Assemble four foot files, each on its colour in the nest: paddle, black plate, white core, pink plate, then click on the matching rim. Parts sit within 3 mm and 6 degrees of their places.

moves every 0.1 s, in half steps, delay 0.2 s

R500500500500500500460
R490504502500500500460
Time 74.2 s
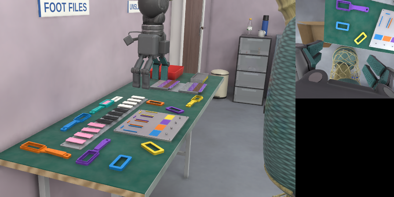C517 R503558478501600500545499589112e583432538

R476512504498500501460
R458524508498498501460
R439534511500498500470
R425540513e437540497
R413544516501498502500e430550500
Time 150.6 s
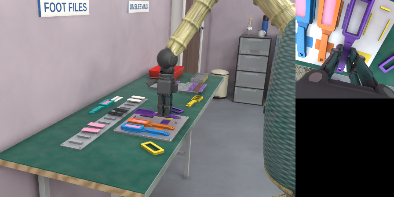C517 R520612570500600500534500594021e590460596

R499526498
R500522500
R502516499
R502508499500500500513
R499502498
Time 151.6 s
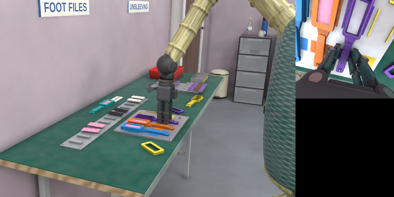C517 R521618570500600500534500594034e585462595

R479450507e532490514
R454446516500500500504e521498513
R425462524e494516511
R404482531500502500500e470532511
R395496535e454542509
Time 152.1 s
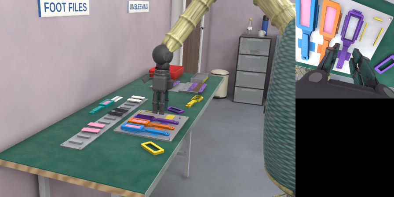C517 R513607572500600500534500594038e591460597

R397500534e450544505
R397500534e445546500
R397500534e446546497
R403502532e447546495
R411506530e449546494
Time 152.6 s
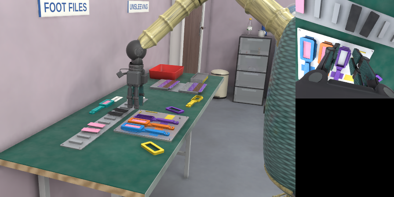C517 R486606582501600500534500594038e579471599

R427512523
R446520517
R471526508
R490524502
R500514500
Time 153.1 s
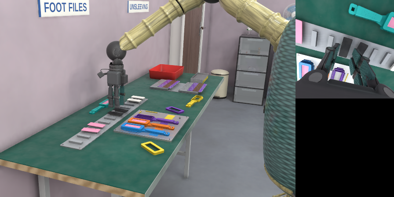C517 R466609588501600500534500594038e566484598

hold
R502500499
hold
R500502500
R500512500
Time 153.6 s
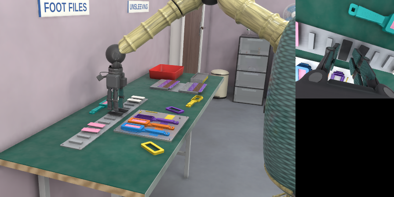C517 R465612588500600500534500594038e564486597

R500524500
R500530500
R500528500e494520507
R502518499e499514507
R500508500e499506503
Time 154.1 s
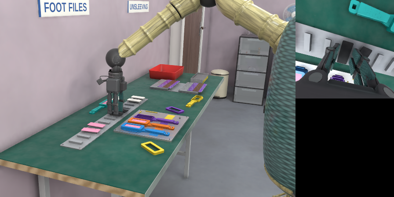C517 R465617589500600500534500594038e563488597

hold
hold
R501500497500500500489
hold
R500498500
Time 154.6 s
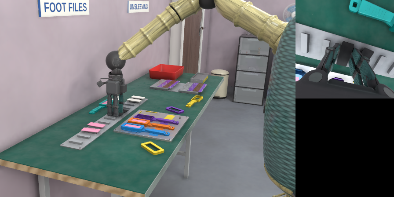C517 R465619589500600500534500594038e562490598

hold
R500496500
R500484500
R504468498
R516454493
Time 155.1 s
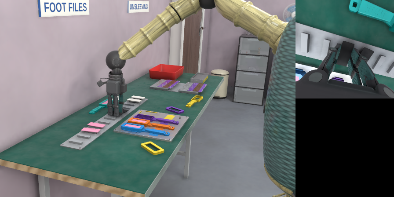C517 R465618589500600500534500594030e562490598

R536450487
R563462479
R582480473e555452511
R585494474
R576500475
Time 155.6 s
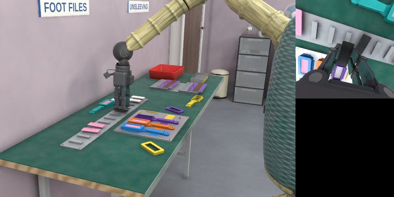C517 R476608585499600501534500594030e570479598

R565504478
R549506483e524484505
R533510490
R515514495
R504510498
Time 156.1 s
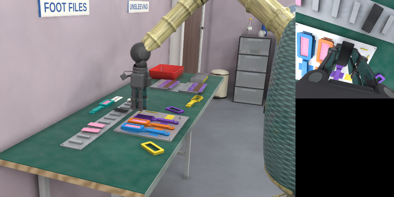C517 R493608580500600500534500594030e580470599

hold
hold
R513508494500498500500
R522518490
R525522491
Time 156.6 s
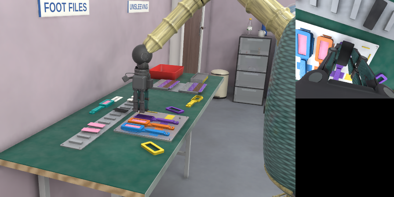C517 R495610579500600500534500594030e580470599

R517520495
R510514498
R504508498500500500510
R499502498500500500503
R499496498500500500505
